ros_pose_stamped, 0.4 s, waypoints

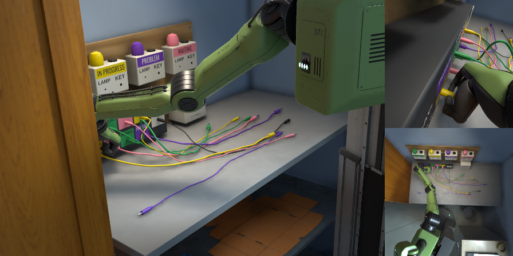R 465 -617 858, 31 -23 -92, -89 -41 -20, 2, tips 17 34 106, 18 58 108, 6 45 63, -10 43 56. Base. Camera 672 747 1455, -34 -87 -36, -92 38 -6
pose: {position: {x: 0.4646, y: -0.6168, z: 0.8582}, orientation: {x: 0.817, y: -0.541, z: 0.197, w: 0.008}}
gripper: {position: 0.0024}
thumb: {thumb_x: 0.0170, thumb_y: 0.0342, thumb_z: 0.1062}
index: {index_x: 0.0183, index_y: 0.0576, index_z: 0.1081}
middle: {middle_x: 0.0063, middle_y: 0.0454, middle_z: 0.0630}
ring: {ring_x: -0.0103, ring_y: 0.0428, ring_z: 0.0561}
base: {forward: 0.0000, left: 0.0000, turn_left: 0.000}

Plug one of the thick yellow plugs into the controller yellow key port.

pose: {position: {x: 0.4586, y: -0.6064, z: 0.8725}, orientation: {x: 0.818, y: -0.541, z: 0.196, w: 0.007}}
gripper: {position: 0.0104}
thumb: {thumb_x: 0.0170, thumb_y: 0.0266, thumb_z: 0.1060}
index: {index_x: 0.0177, index_y: 0.0650, index_z: 0.1073}
middle: {middle_x: 0.0063, middle_y: 0.0449, middle_z: 0.0655}
ring: {ring_x: -0.0103, ring_y: 0.0419, ring_z: 0.0581}
base: {forward: -0.0001, left: 0.0000, turn_left: 0.000}
